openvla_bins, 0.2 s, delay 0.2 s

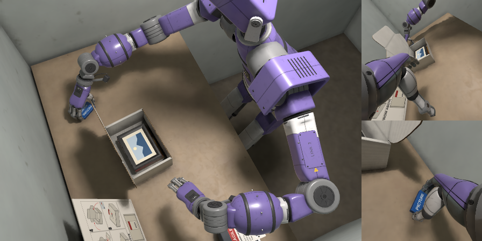R -397 -43 1447, 0 45 89, -52 76 -39, 65, tips 16 6 125, 21 86 126, 4 86 125, -13 86 122. L 32 258 1142, -3 41 91, 64 71 -29, 96, tips 15 24 116, 21 -118 117, 4 -119 118, -13 -119 114. Base. Camera 2092, 0 -44 -90

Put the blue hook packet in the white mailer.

128 122 119 128 128 128 133 128 128 128 128 128 128 128 128 128 128 128 128 128 128 128 128 128 128 255 128 128 128 128 128 128 128 128 128 128 128 128 128 128 128
